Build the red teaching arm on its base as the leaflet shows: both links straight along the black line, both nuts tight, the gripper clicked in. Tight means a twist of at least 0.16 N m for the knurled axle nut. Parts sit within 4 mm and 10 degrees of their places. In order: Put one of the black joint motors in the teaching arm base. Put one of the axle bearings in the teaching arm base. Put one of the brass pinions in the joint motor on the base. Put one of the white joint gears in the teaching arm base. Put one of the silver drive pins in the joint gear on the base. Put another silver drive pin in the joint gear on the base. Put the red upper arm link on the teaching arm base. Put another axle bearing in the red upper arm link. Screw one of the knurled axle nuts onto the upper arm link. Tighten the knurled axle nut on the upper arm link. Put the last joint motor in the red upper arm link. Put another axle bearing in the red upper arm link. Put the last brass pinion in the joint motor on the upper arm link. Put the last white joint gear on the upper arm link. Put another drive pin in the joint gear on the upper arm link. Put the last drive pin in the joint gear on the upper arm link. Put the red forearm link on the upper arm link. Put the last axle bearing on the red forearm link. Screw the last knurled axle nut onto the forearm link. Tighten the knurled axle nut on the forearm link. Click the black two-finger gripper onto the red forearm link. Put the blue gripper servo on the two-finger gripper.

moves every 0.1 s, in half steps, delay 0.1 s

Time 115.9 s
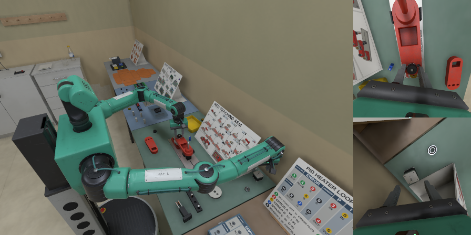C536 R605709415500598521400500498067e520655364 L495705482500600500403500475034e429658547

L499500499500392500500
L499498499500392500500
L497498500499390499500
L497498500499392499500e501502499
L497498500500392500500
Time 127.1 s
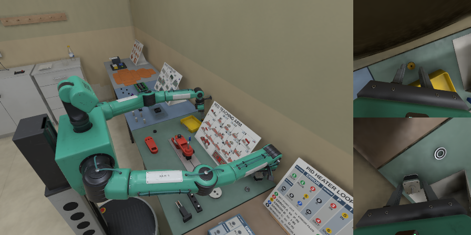C536 R605722415500598521400501496055e519662365 L544719556520598498491500400037e441661535

R494496497500500500460
R494498497500500500460
R496498499500500500490
R496498499500500500490
R493498499500500500490
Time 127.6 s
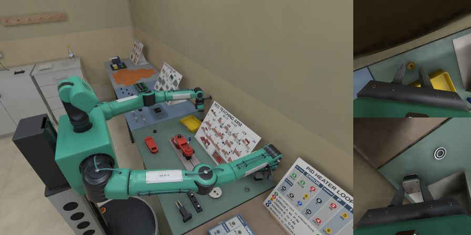C536 R605721415500598521400501496042e519662366 L544719556520598498491500400037e441661535

R493498499
hold
hold
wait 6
R491482498
R491464498
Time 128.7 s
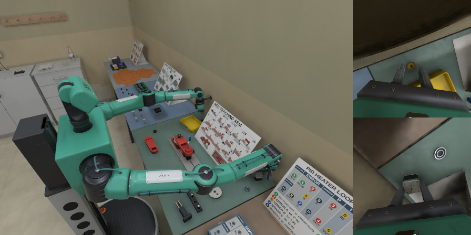C536 R605721415500598521400501495042e519662366 L544719556520598498491500400037e441661535

R490436493501496499500
R484418491501494499500e507464477
R471406485500492500500e503456455
R455402481500492500500
R436410475500492500500
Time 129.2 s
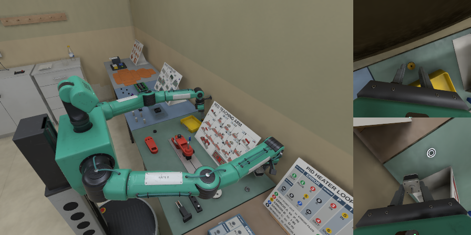C536 R602706414499598521400501492042e521655356 L544719556520598498491500400037e441661535

R421422477501492501500
R407438486501492501500
R399448498501492501500e488490433
R396454511499492501500e489486452
R397456525499492501500e493488472
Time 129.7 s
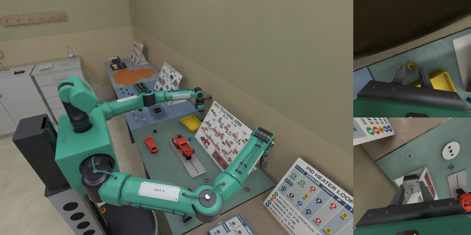C536 R582688409498598521401502485042e518650332 L544719556520598498491500400037e441661535

R400458539500490503500e497492489
R406460550501490501500e500490503
R410460558501492501500
R413460564500492500500
R419456569500492500500
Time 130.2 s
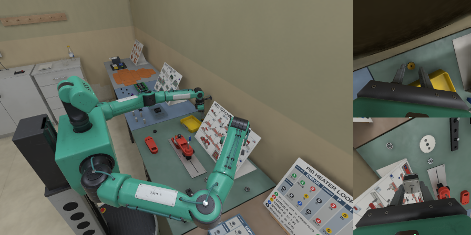C536 R557679419496598521403501477042e517647328 L544719556520598498491500400037e441662535

R420460574500492500500
R422464575500492500500e511480556
R423466576500492500500e510478560
R423472576500492500500e509482565
R422478578501492501500e508488572
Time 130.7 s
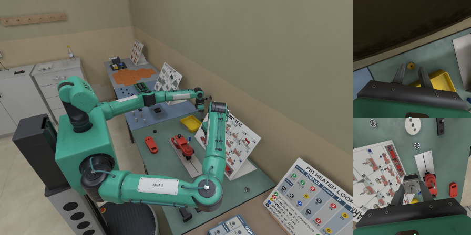C536 R537669437495598520404501471042e519642340 L544719556520598498491500400037e441661535

R422488578501492501500e505490572
R420500574500492500500
R420520568500492500500
R422540559500492500500
R434566543500492500500
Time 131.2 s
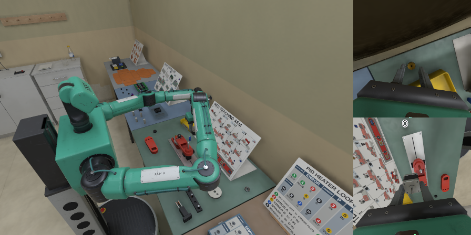C536 R517669457493598519407500464042e520640357 L544719556520598498491500400037e441662535

R446582530501492501500e501540528
R464588516
R475584507
R485572502
R492554500
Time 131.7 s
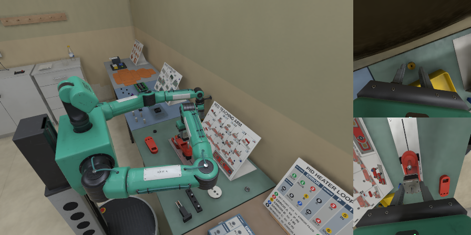C536 R505690465491598519409500459042e520650363 L544719556520598498491500400037e441662535

R496534499
R497520497
R499508499
hold
hold
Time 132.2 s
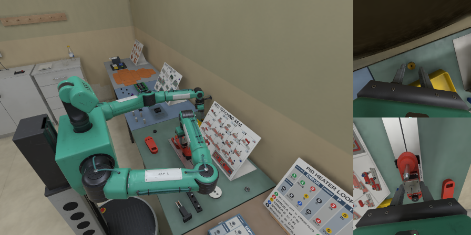C536 R504699465491598519409500459042e520656363 L544719556520598498491500400037e441662535

hold
hold
R500496497
R503496497
hold
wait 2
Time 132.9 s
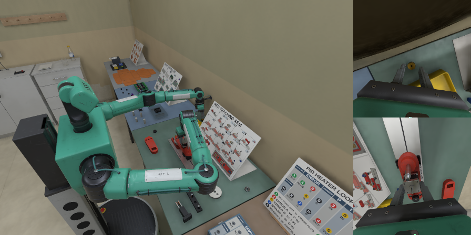C536 R504699465491598519409500459042e520656363 L544719556520598498491500400037e441662535

hold
R499500499499498499500
R499502499
R499504499
R497504497
R497504497
R499504499
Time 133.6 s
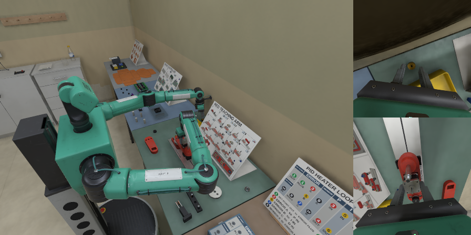C536 R504701465492598518409500459042e520656363 L544719556520598498491500400037e441662535

R499506499
R499508499
R500508497
R500508497
R499508499
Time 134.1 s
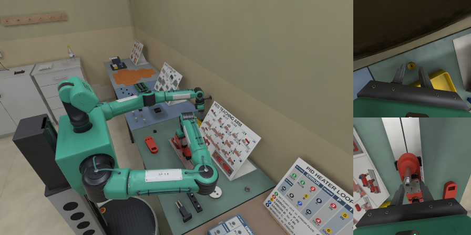C536 R504703465492598518409500459042e520658363 L544719556520598498491500400037e441662535

R499508499
R499506499
hold
hold
R499498499
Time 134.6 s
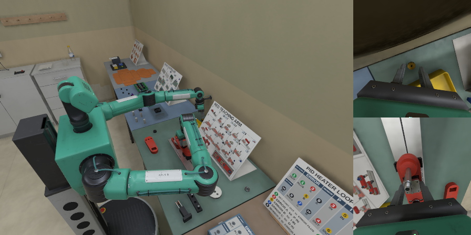C536 R504705465492598519409500459042e520659363 L544719556520598498491500400037e441662535

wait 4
R499496499
hold
hold
hold
R499498499500500500515
R499498499500500500509
hold
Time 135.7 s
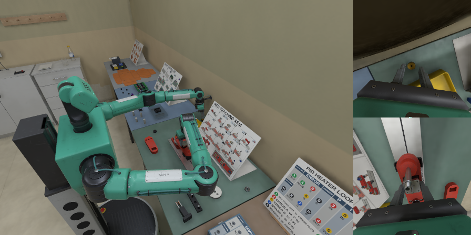C536 R504705465492598518409500459053e520659363 L544719556520598498491500400037e441662535

hold
R499494499
R497480497
R498460496500500497500
R501438493497504497500
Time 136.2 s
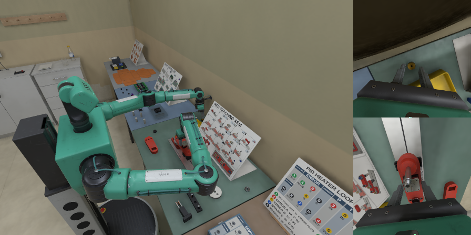C536 R504703465492598518409500459051e520658363 L544719556520598498491500400037e441662535

R509424481494508497490
R521418459494508497500
R535432434496508499500
R546464413496508499500e499476426
R550500403494508497500
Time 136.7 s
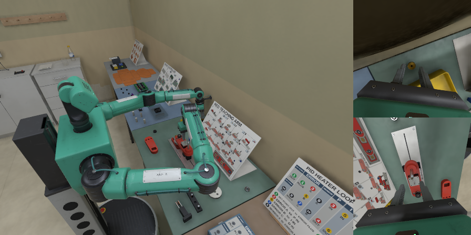C536 R510685455495599515407500464041e521649358 L544719556520598498491500400037e441662535

R553524402494508497500
R550538405493508499500
R548552408493508499500
R546560413494508497500
R544568418494508497500e482522433
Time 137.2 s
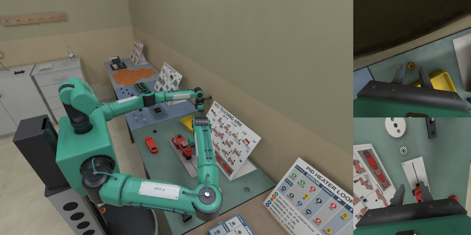C536 R524694431497599510404500471041e519651336 L544719556520598498491500400037e441663535

R540570426494508497500
R531572439494508497500
R523570453493508499500
R515560471493508499500
R508546483494508497500
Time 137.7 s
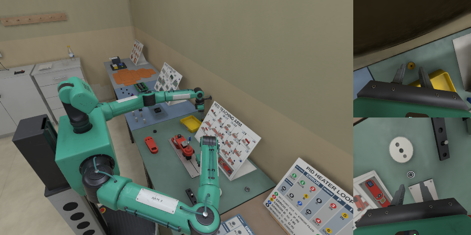C536 R533713415499600505402500478041e515658322 L544719556520598498491500400037e441662535

R502532491494508497500
R498518496496506499500
R499506499499504499500
hold
hold
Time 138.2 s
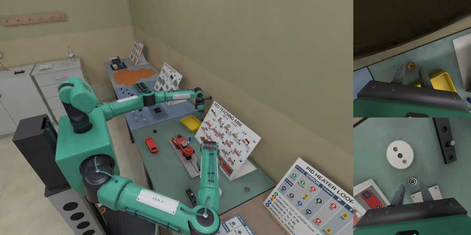C536 R534719413501600502401501484041e514661322 L544719556520598498491500400037e441662535

hold
hold
hold
R499498501
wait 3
R497510500499500501500
R494524500
R494530500
R497528500
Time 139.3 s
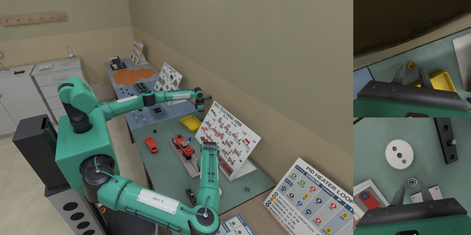C536 R534722414500600501401500483041e514662322 L544719556520598498491500400037e441662535

R499522499
R497518500
hold
R497502500
hold
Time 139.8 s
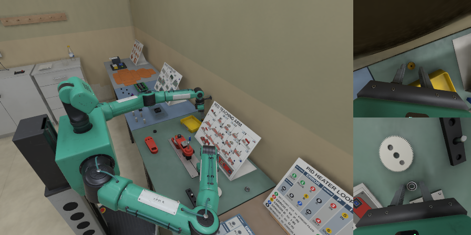C536 R533728414500600501401500483041e514665323 L544719556520598498491500400037e441662535

R499498499500500500460
hold
hold
hold
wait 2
R497482503 L497508500499498499500
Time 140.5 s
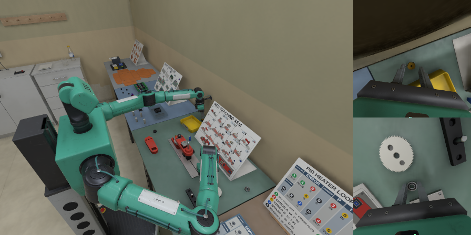C536 R533728413500600501401500484027e514665323 L544719556520598498491500400037e441662535

R493464507 L499520499
R487446521e509474519 L499528499
R479438535 L497526500
R473432545 L496524502
R467434551 L496518499500500500463
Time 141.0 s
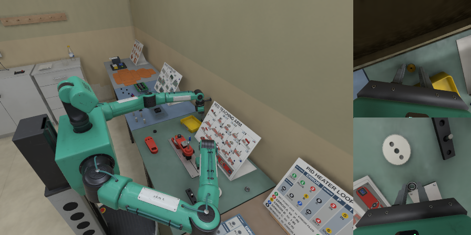C536 R531718417500600501401500484027e516660325 L544724556520598498492499400037e442664534

R466434553 L497508500
R466436556 L496500499
R465438557
R466440558
R463442559e512468565
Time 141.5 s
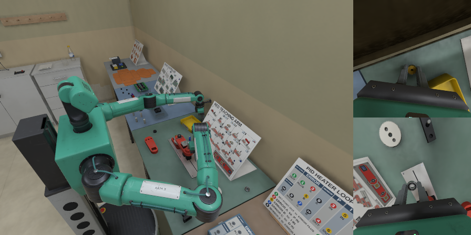C536 R523702431500600501401500483027e519654339 L544727556520598497492499400022e442666533

R463444559
R462446560
R464450561
R466464556
R471480544
